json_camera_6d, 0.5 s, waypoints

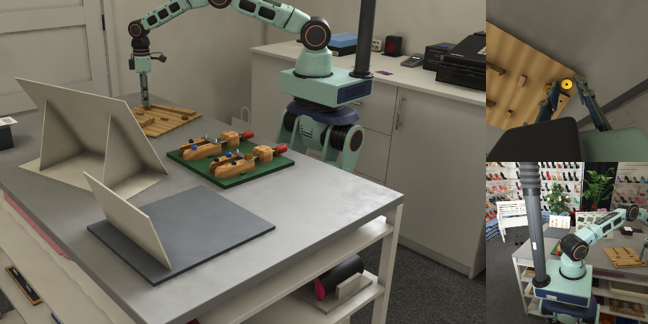R -390 -247 2052, 0 92 40, -26 -38 89, 37. Base. Camera 638, 1 -92 -40
{"arm": {"position": [-0.390, -0.247, 2.052], "rotation": [-0.967, 0.105, -0.233, -0.256, -0.384, 0.887], "gripper": 0.037}, "base": [0.000, 0.000, 0.000]}

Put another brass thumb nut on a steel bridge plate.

{"arm": {"position": [-0.390, -0.246, 2.053], "rotation": [-0.967, 0.104, -0.233, -0.255, -0.384, 0.887], "gripper": 0.016}, "base": [0.000, 0.000, 0.000]}
